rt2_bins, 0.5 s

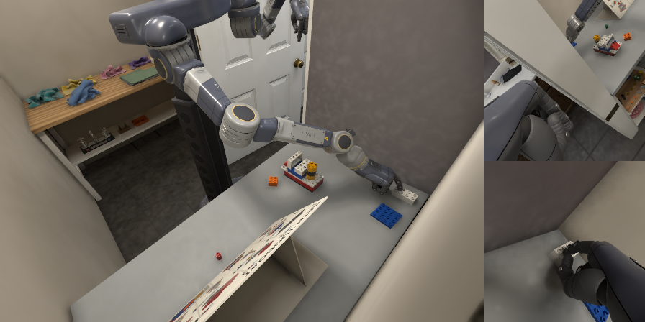R 713 -91 16, 18 3 -98, 97 14 18, 0, tips 33 78 95, 29 110 121, 5 41 64, -10 38 58, -22 38 55. L 282 301 349, 1 0 -100, -77 64 0, 0, tips 21 -44 80, 17 -48 125, 6 -43 75, -10 -41 66, -23 -38 59. Base. Camera 649 -700 651, -45 58 -67, 85 51 -13

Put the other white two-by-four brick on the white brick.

0 98 121 127 128 128 128 255 128 128 128 127 127 128 128 128 128 128 128 128 128 128 128 128 128 128 128 128 128 255 128 128 128 128 128 128 128 128 128 128 128 128 128 128 128 128 128 128
